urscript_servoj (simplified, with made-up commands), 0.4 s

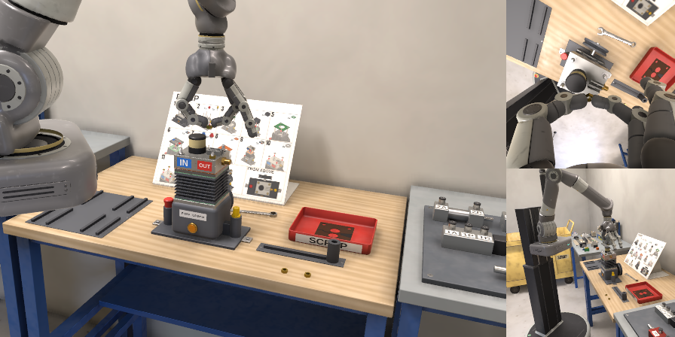R joints 21 22 54 118 -40 59 51, 463 198 1058, 0 -1 -100, 94 -33 0, 5, tips 0 -18 158, 30 94 176, 0 11 160, -30 95 176. Torso joints 821. Base. Camera 46 -879 1354, 42 85 -33, 90 -43 4
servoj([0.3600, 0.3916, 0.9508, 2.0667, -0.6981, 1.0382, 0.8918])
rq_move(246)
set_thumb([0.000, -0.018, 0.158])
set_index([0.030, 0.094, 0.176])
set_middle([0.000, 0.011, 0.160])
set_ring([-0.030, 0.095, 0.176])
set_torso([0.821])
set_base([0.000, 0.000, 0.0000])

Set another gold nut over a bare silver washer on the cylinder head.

servoj([0.2034, 0.4816, 0.9477, 2.0333, -0.7794, 1.0256, 0.8492])
rq_move(255)
set_thumb([0.000, -0.012, 0.155])
set_middle([0.000, 0.003, 0.156])
set_ring([-0.030, 0.095, 0.177])
set_base([0.000, 0.000, 0.0003])
